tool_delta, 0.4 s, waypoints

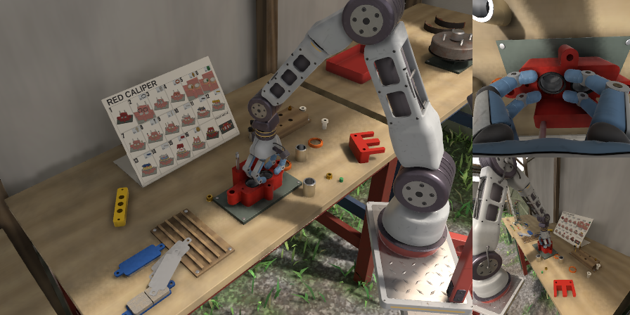R 48 872 1038, 0 100 0, -75 0 -66, 37, tips 18 -27 131, 18 27 131, -18 26 130, -18 -24 131. Base. Camera 1752, -3 61 79, 100 5 0

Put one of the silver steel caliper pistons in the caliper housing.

R500500500500500500499t500500500i500500500m500501500r500499500 B500500500
